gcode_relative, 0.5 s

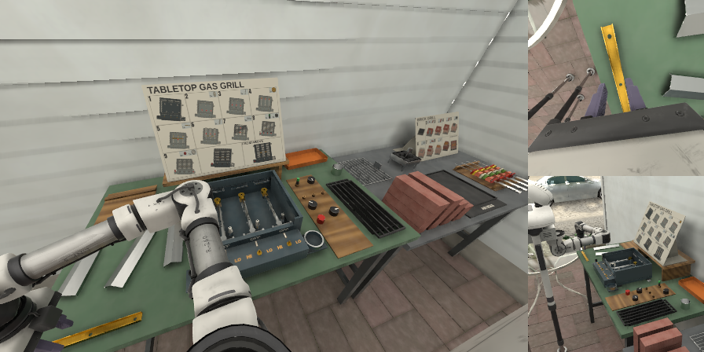R 485 382 912, 1 0 -100, 100 -1 1, 33. Base. Head -19 38. Camera 252 -28 1443, 75 -25 -62, -32 -95 0

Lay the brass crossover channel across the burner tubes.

G91 G1 X5.4 Y-0.1 Z-33.9
